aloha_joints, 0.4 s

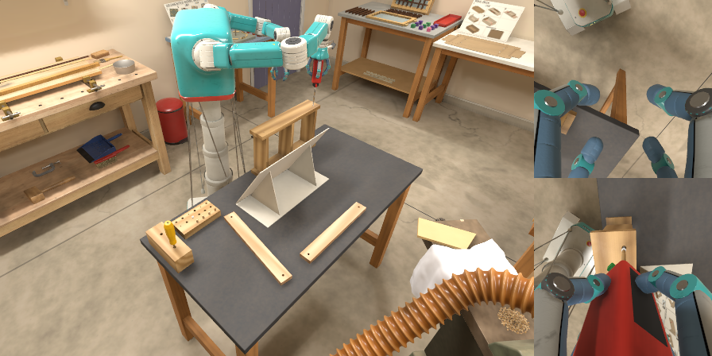R joints 88 42 -69 84 -84 95 -20, 502 -144 401, -2 1 -100, -18 -98 -1, 35, tips 0 -22 123, 23 0 122, 0 26 122, -26 0 122. L joints 63 38 -60 113 75 -99 15, 380 117 280, 0 -1 -100, -38 92 -1, 56, tips 0 35 123, 34 0 123, 0 -35 123, -35 0 123. Torso joints 597. Base. Camera 68 -1574 1033, 11 75 -65, 99 -14 1
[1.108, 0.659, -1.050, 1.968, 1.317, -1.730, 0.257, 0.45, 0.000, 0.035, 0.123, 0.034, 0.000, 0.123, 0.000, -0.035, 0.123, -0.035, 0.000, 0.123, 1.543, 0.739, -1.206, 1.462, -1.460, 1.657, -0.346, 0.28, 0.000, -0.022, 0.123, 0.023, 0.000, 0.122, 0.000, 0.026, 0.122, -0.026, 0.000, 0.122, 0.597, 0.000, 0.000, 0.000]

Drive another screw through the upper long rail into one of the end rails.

[1.109, 0.657, -1.050, 1.961, 1.318, -1.729, 0.252, 0.45, 0.000, 0.035, 0.123, 0.035, 0.000, 0.123, 0.000, -0.035, 0.123, -0.035, 0.000, 0.123, 1.519, 0.733, -1.219, 1.463, -1.477, 1.638, -0.347, 0.16, 0.000, 0.011, 0.099, -0.020, 0.001, 0.084, -0.002, -0.019, 0.086, 0.019, 0.001, 0.086, 0.596, 0.000, 0.000, 0.000]
